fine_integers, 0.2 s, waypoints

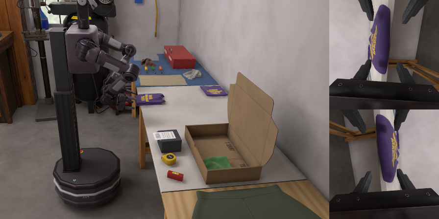R 369 -48 8, 95 21 -25, 25 1 97, 63. L 367 64 7, 96 -15 -25, -26 -1 -97, 63. Base. Camera 277 -1990 902, 14 89 -43, 99 -14 4
36944,-4769,807,13036,15481,12420,6253,36692,6363,731,-13459,14988,-12041,6254,0,0,0

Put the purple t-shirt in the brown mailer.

38698,-4668,837,13055,15482,12420,6253,38442,6466,763,-13469,14995,-12037,6254,2,-1,0
